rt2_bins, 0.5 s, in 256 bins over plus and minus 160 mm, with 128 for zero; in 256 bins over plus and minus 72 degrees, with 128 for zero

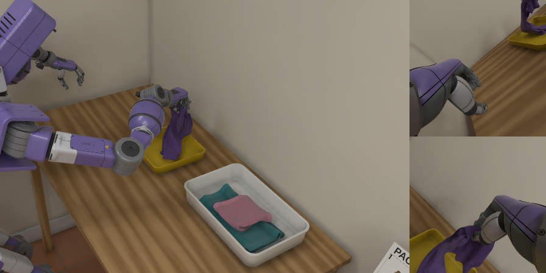R 722 -155 1003, 39 7 -92, 90 15 40, 3, tips 14 34 125, 21 51 126, 9 53 127, -13 48 122. L 533 314 972, 16 -6 -98, -92 34 -17, 41, tips 15 -19 124, 21 -74 126, 4 -75 125, -12 -75 122. Base. Camera -404 -1393 2022, 59 57 -57, 72 -69 5

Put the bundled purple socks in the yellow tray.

0 140 151 78 128 125 128 255 128 128 128 128 128 128 128 128 128 128 128 128 128 128 128 128 128 128 146 128 128 128 128 128 128 128 128 128 128 128 128 128 128 128
